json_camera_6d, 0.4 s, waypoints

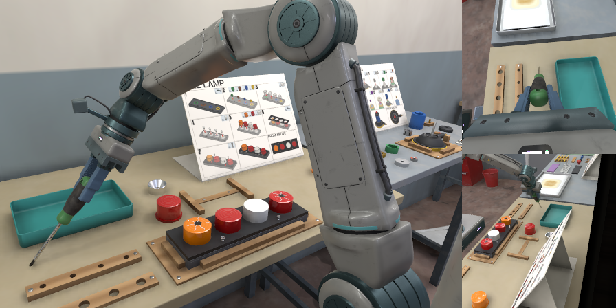R -285 71 686, -52 86 2, -58 -36 73, 32. Base. Camera 1351, 6 -92 -40
{"arm": {"position": [-0.285, 0.071, 0.686], "rotation": [-0.634, -0.369, -0.679, -0.576, -0.360, 0.734], "gripper": 0.032}, "base": [0.000, 0.000, 0.000]}

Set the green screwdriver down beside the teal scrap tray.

{"arm": {"position": [-0.254, 0.109, 0.729], "rotation": [-0.654, -0.328, -0.681, -0.582, -0.357, 0.731], "gripper": 0.000}, "base": [0.000, 0.000, 0.000]}
